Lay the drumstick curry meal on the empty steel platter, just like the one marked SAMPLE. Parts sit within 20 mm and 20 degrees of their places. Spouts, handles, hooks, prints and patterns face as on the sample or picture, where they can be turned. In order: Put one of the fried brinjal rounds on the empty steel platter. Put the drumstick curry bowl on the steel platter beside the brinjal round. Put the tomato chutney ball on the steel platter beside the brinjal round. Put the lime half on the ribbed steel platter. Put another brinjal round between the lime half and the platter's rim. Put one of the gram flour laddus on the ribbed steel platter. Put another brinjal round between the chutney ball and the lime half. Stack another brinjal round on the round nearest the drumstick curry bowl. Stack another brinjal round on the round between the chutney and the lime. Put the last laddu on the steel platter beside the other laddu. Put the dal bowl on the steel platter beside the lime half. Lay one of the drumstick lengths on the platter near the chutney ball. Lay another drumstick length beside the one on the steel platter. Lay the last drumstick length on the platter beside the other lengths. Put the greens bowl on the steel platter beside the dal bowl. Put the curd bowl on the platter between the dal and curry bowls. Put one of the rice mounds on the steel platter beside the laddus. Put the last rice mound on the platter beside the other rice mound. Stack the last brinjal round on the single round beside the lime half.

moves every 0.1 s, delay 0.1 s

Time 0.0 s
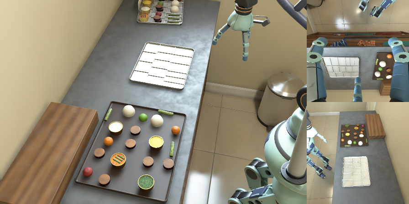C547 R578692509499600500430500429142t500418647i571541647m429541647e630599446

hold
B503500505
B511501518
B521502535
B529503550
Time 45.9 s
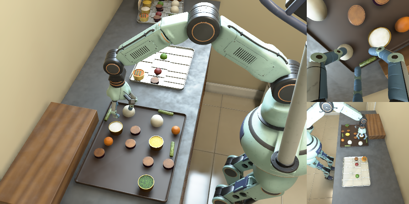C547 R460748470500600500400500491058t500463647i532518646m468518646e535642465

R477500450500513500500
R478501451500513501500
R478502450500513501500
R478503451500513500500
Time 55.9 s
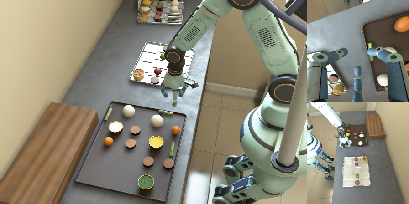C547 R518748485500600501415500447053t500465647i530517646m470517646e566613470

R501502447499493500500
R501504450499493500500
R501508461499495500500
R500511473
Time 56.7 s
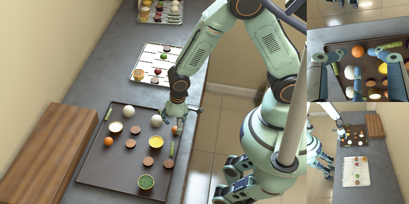C547 R519752457500600500422500437053t500465647i530517646m470517646e563614460

R500502501t500505500i496498500m504498500
R500510500
R500517500501500499500t500505500i496498500m504498500
R499518500t500505500i496498500m504498500
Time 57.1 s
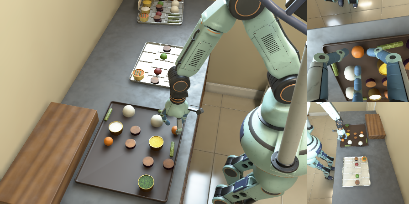C547 R519755457500600500422500437045t500470647i527515646m473516646e559616460

R499514500t500505500i496498500m504498500
R501509500t500505500i496498500m504498500
R501505500t500505500i496498500m504498500
Rt500505500i496498500m504498500
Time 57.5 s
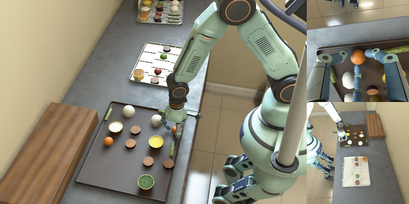C547 R519760457501600500422501437036t500475647i523513646m477514646e556619460

Rt500501500i501500500m501499500
Rt500503498i496498498m504498498
Rt500505497i493496497m507496497
R500499500t500504498i495497498m504497498
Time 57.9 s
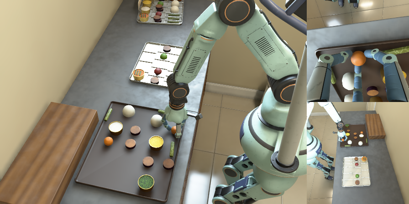C547 R519760457500600500422501437032t500477646i521513646m479513646e556619460

R500493500t500503499
R500486501
R501477507
R503470517
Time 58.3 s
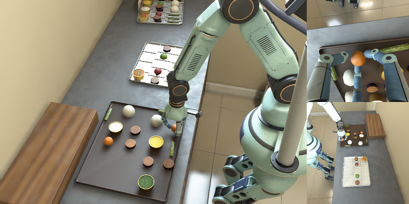C547 R519754458500600500422501437031t500478646i521512646m479512646e561615460

R506476532m505498499
R508485546t500504499i495497498m505498498
R509493552500501500500i495496498m506497498
R509497552i494496498
